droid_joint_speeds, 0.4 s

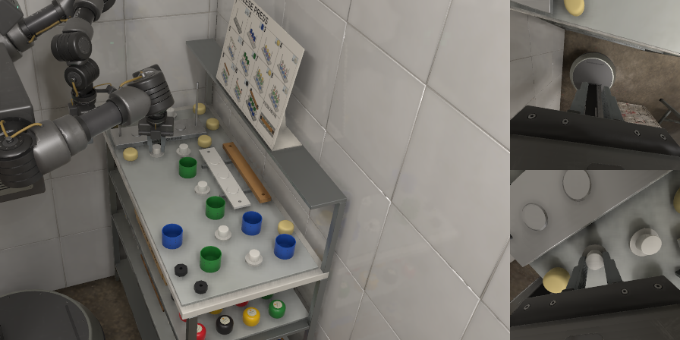R joints 99 -12 -116 73 -58 14 -68, 539 88 37, 6 13 -99, 91 -41 0, 29. L joints 118 0 -91 135 -69 19 43, 301 25 181, 0 0 -100, -7 -100 0, 26. Torso joints 719. Base. Camera -50 -1458 1219, 43 67 -60, 88 -47 9

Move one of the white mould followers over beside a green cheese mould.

[0.05, 0.22, 0.04, 0.29, -0.01, -0.08, 0.03, 0.77, 0.00, -0.01, 0.00, -0.01, 0.00, 0.00, 0.00, 0.76, 0.000, 0.000, 0.000, 0.000]
